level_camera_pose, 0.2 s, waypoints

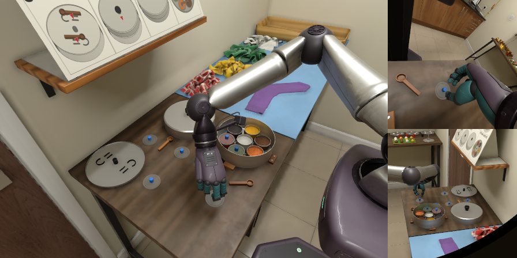R 46 566 369, 0 100 0, 19 0 -98, 22, tips 15 28 125, 24 65 125, 6 65 125, -10 40 66, -22 39 60. Base. Camera 1465, -2 67 74, 100 3 0
R511642342500600500519500402022t500500500i500500500m500500500r500500500l500500500 B500500500

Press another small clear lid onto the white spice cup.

R511646342500600500519500402022t500499500m500501500r500500499
